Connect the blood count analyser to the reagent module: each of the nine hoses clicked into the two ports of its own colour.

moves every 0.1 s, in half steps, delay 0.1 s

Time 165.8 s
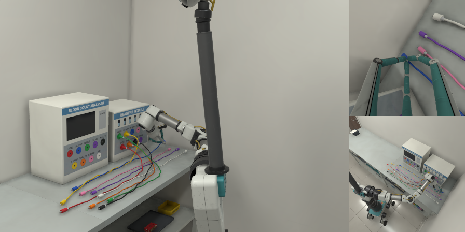C514 R491679815532561573476579444004t500492699i508504699m492504700e546641715

R499452441500450500500
R496452440500450500500e596460482
R493454442500450500500e593466477
R492452445498450501500e584472475
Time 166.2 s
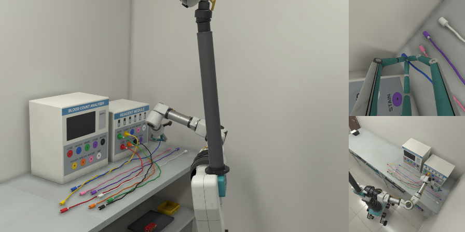C514 R489671805508560580493580440004t500492699i508504699m492504700e568632712

R492452448498450501500
R493452447500450500500
R492452448501448502500
R489452447501448502500
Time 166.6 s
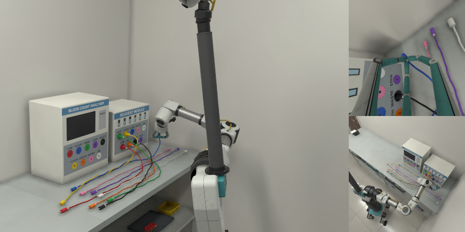C514 R486664798489560579508580440004t500492699i508504699m492504700e578628708

R487454448501448502500
R487456448500450500500
R485458450500450500500e548504475
R483460449501450502500e542512479
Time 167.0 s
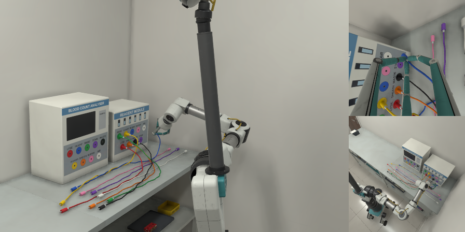C514 R482657789465560572526580446004t500492699i508504699m492504700e591625701

R480462448501448502500
R477468448501448502500
R474474447501448502500
R468486449501450502500
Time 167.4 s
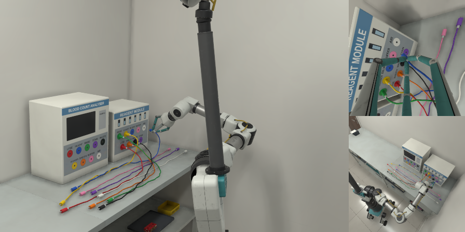C514 R478651780446559559540580456004t500492699i508504699m492504700e597627699

R461496456501452502500
R453510466500462500500
R447518478500474500500
R450520490
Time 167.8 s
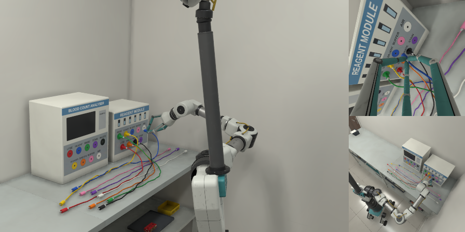C514 R471651773433559546548581466004t500492699i508504699m492504700e597630699

R458514499e464514522
R473508503
R485502503
R494498502
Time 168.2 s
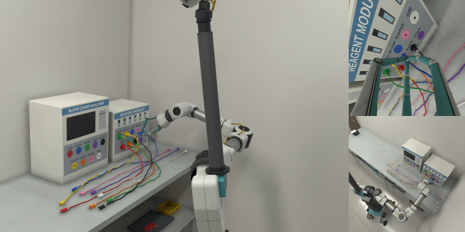C514 R463654772431559542550581469004t500492699i508504699m492504700e591632703

hold
hold
hold
hold
R502496496
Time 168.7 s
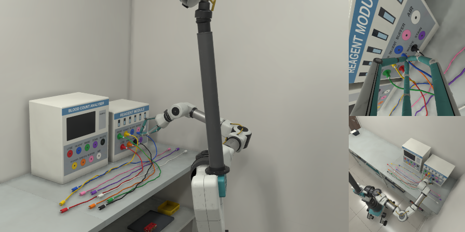C514 R463654773431559542550581469004t500492699i508504699m492504700e591632703

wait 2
R491496504
R479498512499498498500
R471498514
R471498514
R479496509
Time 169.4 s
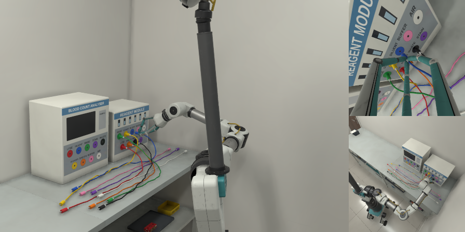C514 R459655775431560541551580469004t500492699i508504699m492504700e586633705

R487494506
R491494504
R491494501
R488494503
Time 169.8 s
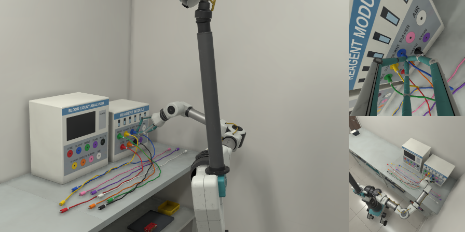C514 R457654776431560541551580469004t500492699i508504699m492504700e584633706

R483494504
R477494508
R472494509
R471494510501500502500
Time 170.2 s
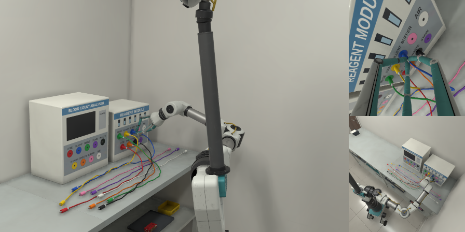C514 R455654777431560541551580469004t500496697i508507699m493508700e581633707

R472496509
R474498508t500505498
R477502506
R493502500
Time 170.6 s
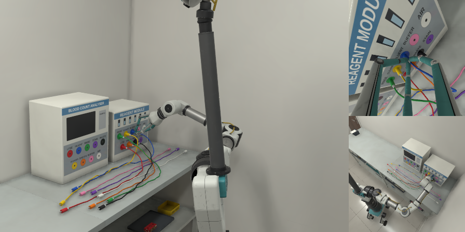C514 R454653778432560541552580469005t500498696i508509699m493510699e579633708

R504504495
R510504493
R512504492
R510502493
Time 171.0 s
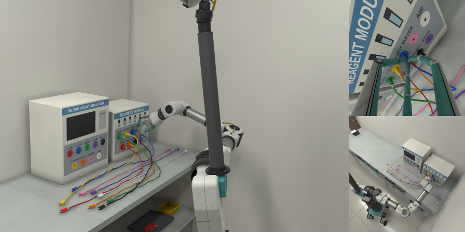C514 R454654778431559541551580469003t500495697i508505699m493506700e582633707

hold
Rt500506498i487493494m512492494
Rt500502500i492497497m508496497
Rm508497497
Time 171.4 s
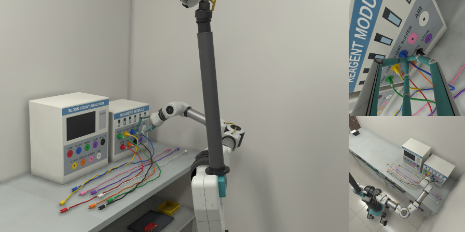C514 R455654777431559541551581470000t500495698i507502699m493502699e583633707

hold
Rt500503499
Ri492497497
Rt500501500i494499498m506498498
R501498497t500492501i502503499m498503499
R505492497t500483502i511509501m488509501
R513484491t500481502i514510501m486510501
R525474488500506500500i512508501m488508501
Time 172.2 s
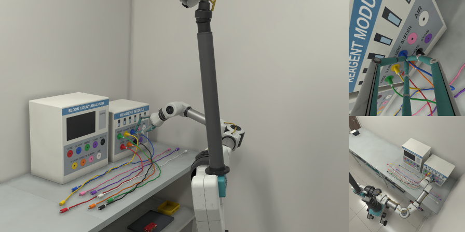C514 R455654777431559541551580469021t500482699i514508699m486508699e583632707

R533470485500516500500t500496500i505503500m495503500e521498491
R541474489500528500500
R547482495499538498500
R554490505499544498500
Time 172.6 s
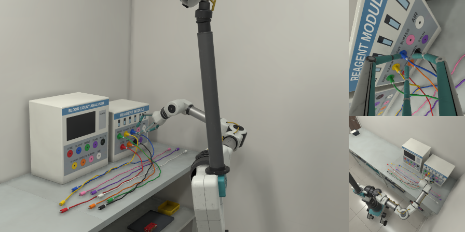C514 R460651776434559546549580466038t500475700i522513699m478513700e586632705

R555500511499548498500
R553508518500550500500
R549514523500550500500
R546518525500550500500
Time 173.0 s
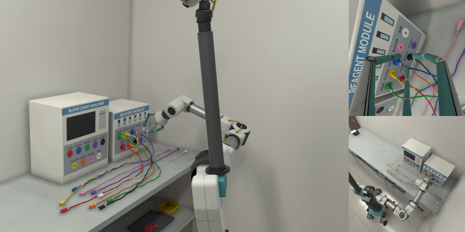C514 R470651779450560562537580453038t500475700i522513699m478513700e589628703

R542520527500550500500
R541526528499550498500
R539528529500550500500
R538530528500550500500
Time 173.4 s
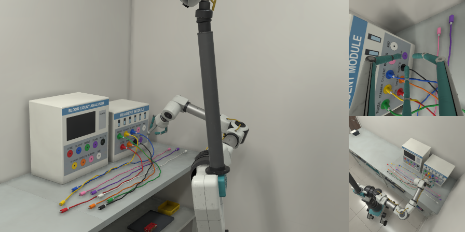C514 R477655784466560572525580445038t500475700i522513699m478513700e586627704

R536532529500550500500
R533534528500550500500
R531538528499552498500
R529542529499552498500
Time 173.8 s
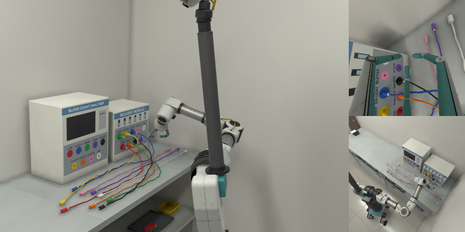C514 R485660790487561578509580440038t500475700i522513699m478513700e580627707

R526544528499550498500
R524544529500550500500
R523546528500550500500
R521548527500550500500
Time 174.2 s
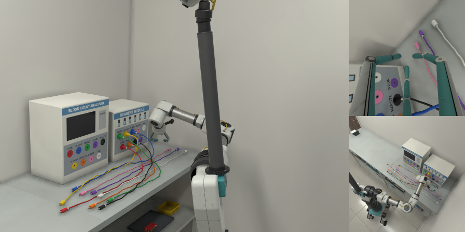C514 R490668795510561578492579439038t500475700i522513699m478513700e569631711

R519550525500550500500
R518550527500544500500
R518548524500532500500
R515542519502518499500
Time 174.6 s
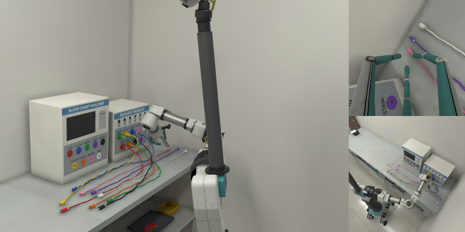C514 R495677800532562572474578444038t500475700i522513699m478513700e555638714

R513528513502508499500
R507514507
R504504502
R502500499
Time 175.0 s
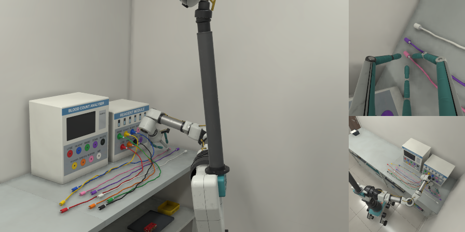C514 R497682802537561570471579446038t500475700i522513699m478513700e554639714

hold
hold
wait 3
R512508514t500506500i496497500m505497500
R520520530t500510500i491495500m509495500
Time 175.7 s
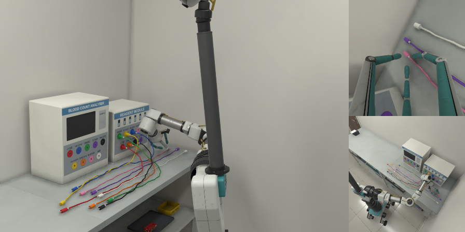C514 R497683803537561570471579446037t500475700i522513699m478513700e554639714

R521526532t500504499i495497499m506497499
R517526522498500501500t500501500i499500500m501499500
R508518509t500503500i498499500m502499500
R505514504t500505499i495497499m505497499
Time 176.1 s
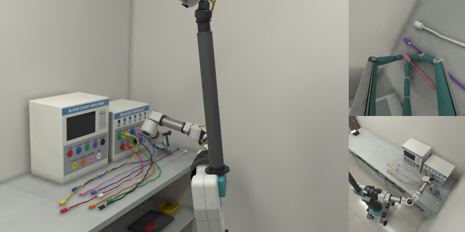C514 R500688808537562569471579445022t500483699i515509699m485509699e554639714

R504508502500500500500t500501500i499500500m501499500
R505504504t500501500i499500500m502499500
R505500504t500505499i495497499m506497498
R505498504t500510497i490494497m511494496
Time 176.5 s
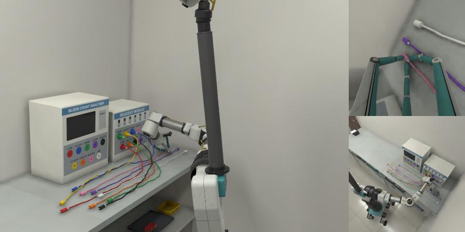C514 R500689808537562569471579445014t500486699i512507698m488506699e554639714

R503498501t500498501i502501501m497502501
R501496497t500495502i504503502
Rt500495502i505504502m494504502
R501498494
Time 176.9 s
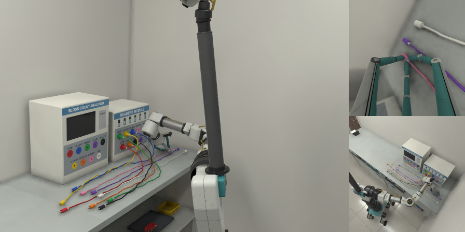C514 R501689809537562569471579445014t500485700i511506699m489506699e554639714

Rt500500499
Ri503504502m497503502
Rt500501500i503504502
Rm498504502
Rt500504500i496499500m504499500
R502504499t500505500i495499500m505499500
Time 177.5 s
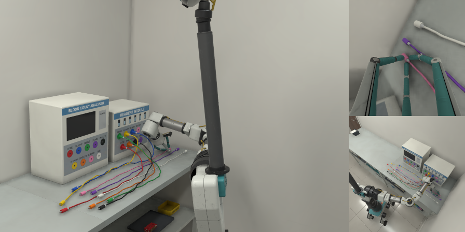C514 R501689808537562570471579445016t500485700i513506700m487506700e554639714

R502504499t500505500i495498500m506498500
Rt500499500i499501500m505499500
Rt500504498i495499498m505499498
Rt500508497i490496496m509497496
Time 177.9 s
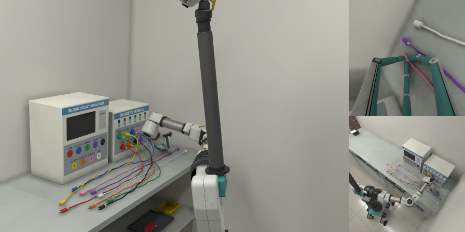C514 R501689809537562570471579445007t500488699i509503699m492503699e554639714

Rm508497496
Rm508497497
Rt500508498m509496497
R501498497t500509497i489495496m511495496
R501494497t500510496i488495495m512495495
R501492497t500511496i487494494m513494494
R501480497
R500464493
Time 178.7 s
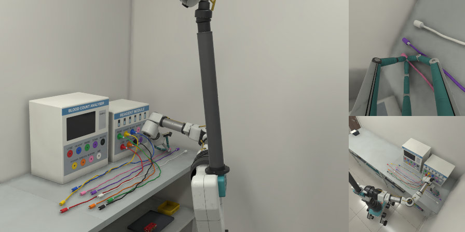C514 R501689809537562569471579445005t500491698i508504699m492504699e554639714

R498452489
R497448485
R496456486
hold
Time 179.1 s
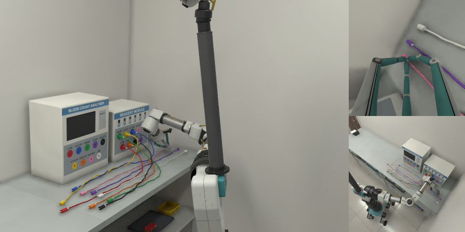C514 R500683807537562569471578445005t500491698i508504699m492504699e554639714

hold
hold
hold
R502490489500492500500
R503482479502482499500
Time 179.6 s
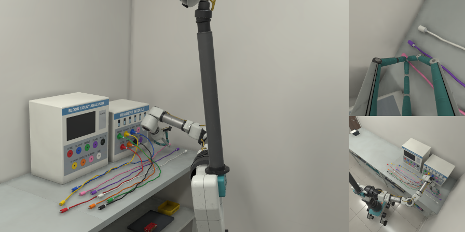C514 R500680807537562569471578445005t500491698i508504699m492504699e554639714

R505468468502468499500
R504456459503458501500e585462484
R502448456501452502500
R498446458500450500500
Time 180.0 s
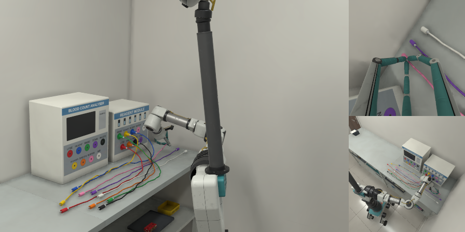C514 R499677803527561575480579443005t500491698i508504699m492504699e563634713

R496444462500448500500
R494442466500448500500
R493440468500448500500
R493438471501448502500
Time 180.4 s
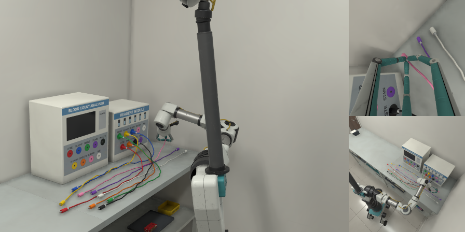C514 R497668798505561579497580440005t500491698i508504699m492504699e578627708

R491438472503448501500
R489440473503448501500e563494468
R489440473503448501500
R488442475500448500500
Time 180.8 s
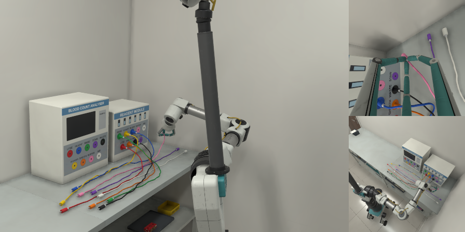C514 R493658793479560577516580442005t500491698i508504699m492504699e592624701

R486442476501448502500
R482444473501448502500
R477448472503448501500
R469458472503446501500e507530500
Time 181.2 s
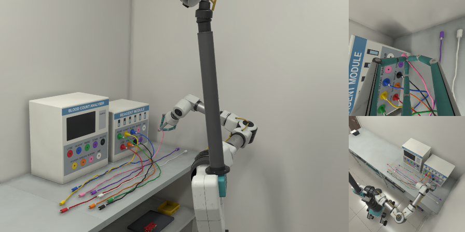C514 R489649788458560568532580450005t500492698i508504699m492504699e598625697

R463476474503446501500e497536507
R458498480503446501500e488548515
R456518488503448501500
R456532496503450501500
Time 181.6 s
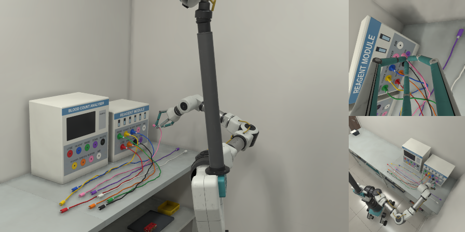C514 R482646784440559554545581462005t500492698i508504699m492504699e597631699

R453540505501464502500
R452540511
R459528511
R473516506
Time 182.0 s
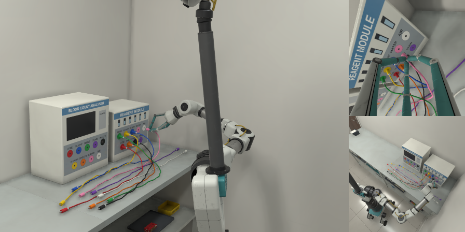C514 R474652784431559542551581471005t500492698i508504699m492504699e594635702

hold
hold
hold
hold
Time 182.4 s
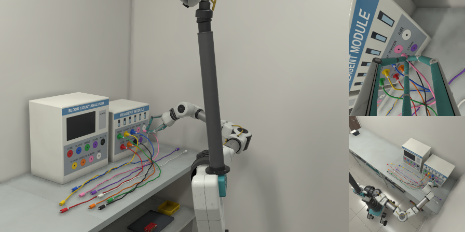C514 R471655785430558541551581472005t500492698i508504699m492504699e591635703

hold
R501496497
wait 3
R488496503502498496500
R476496511
R468496514502498496500
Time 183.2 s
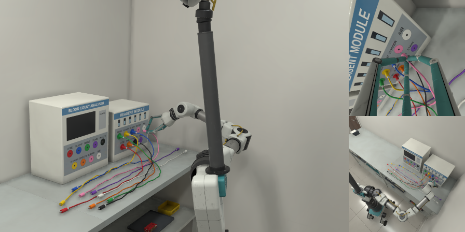C514 R470654786430559541552581472005t500492698i508504699m492504699e589635704

R471496514
R479494509
R487494506
R489496502
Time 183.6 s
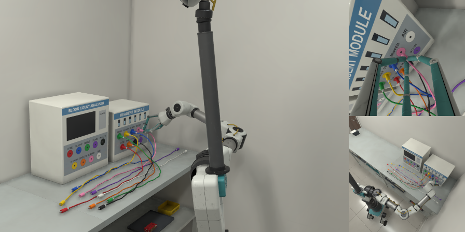C514 R465655788431559541553580473005t500492698i508504699m492504699e585635706

R492496503
R488494503
R483494504
R476494507
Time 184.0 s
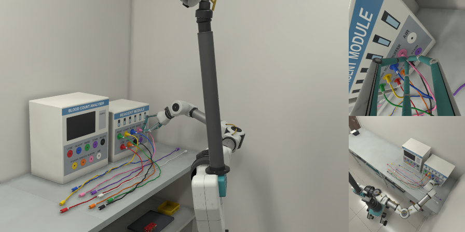C514 R464654789431559541553580473004t500492698i508505699m492504699e583635707

R470494508
R470494508
R470494508i487489495
hold
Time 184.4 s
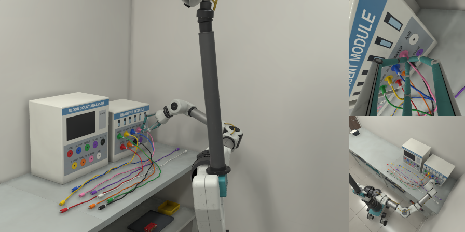C514 R462653790432560541554580473005t500496696i508509698m492508698e579634708

R476500507
R488506503m514488495
R502506496e509510496
R510504493
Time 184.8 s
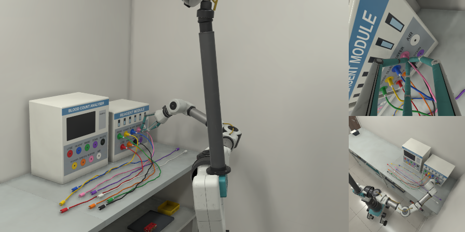C514 R461654791432560541554580473005t500497696i508509698m492508699e579635708

R512504492
hold
R507498493
hold
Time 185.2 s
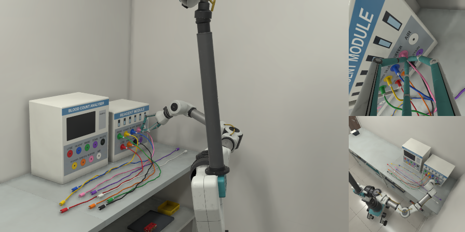C514 R462655790431559541553580473004t500493697i508505699m492504699e581635708

hold
Rt500502500i492497497m508497497
hold
Rt500501500
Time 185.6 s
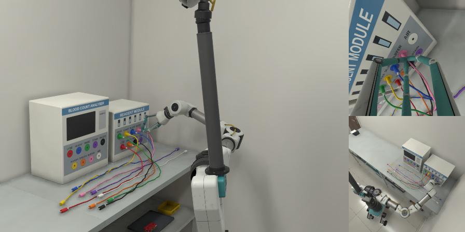C514 R463654790431559541553580473000t500494698i507502698m493501698e582635707

Rt500502500
Rt500501500i495499498m506499498
R499498498t500492501i503504500m497504500
R502492496t500484502i512509501m488509501
R512484492t500482501i515510501m485511501
R524474486500506500500t500489501i511507501
R535470481500516500500
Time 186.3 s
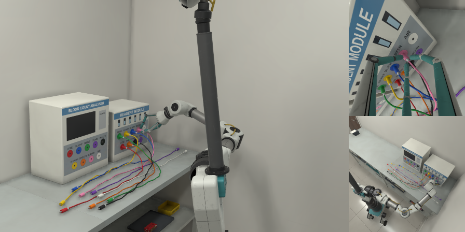C514 R464654790431560541553580473033t500476699i520511699m480511699e583635707

R543472481501528502500m499501500
R552480487501540502500
R555488492501546502500e534480482
R558496497498550501500e526480485
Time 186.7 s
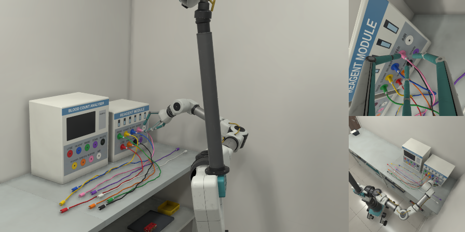C514 R471650788438559552548581465038t500474700i522513699m478513699e589631703

R557504503498550501500
R556512508498552501500
R555516511498552501500
R552520513498552501500
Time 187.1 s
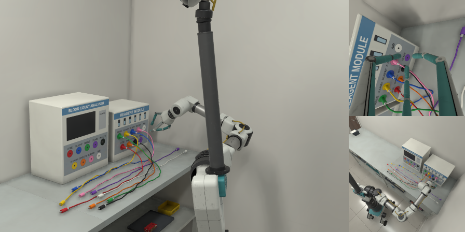C514 R481652790454559567536581453038t500474700i522513699m478513699e592628701

R551524514498552501500
R548526514498552501500
R546530515500552500500
R544532516500552500500
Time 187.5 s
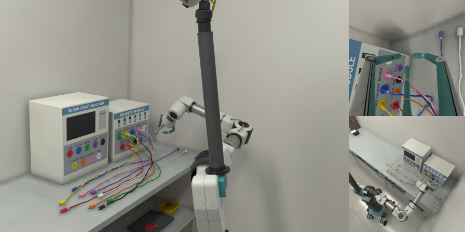C514 R490656794475560576520580444038t500474700i522513699m478513699e590626702

R543536517500552500500e455510523
R538538518498552501500e452518525
R537542519498552501500
R534542518498552501500
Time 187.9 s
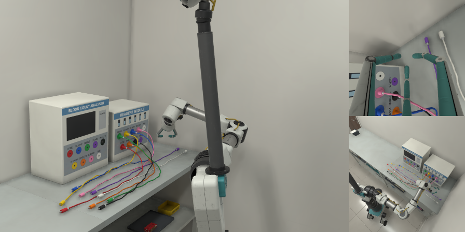C514 R498663797497560580503580440038t500474700i522513699m478513699e583627706

R532544519500550500500
R529546519500552500500
R528550520500552500500
R526550521498552501500
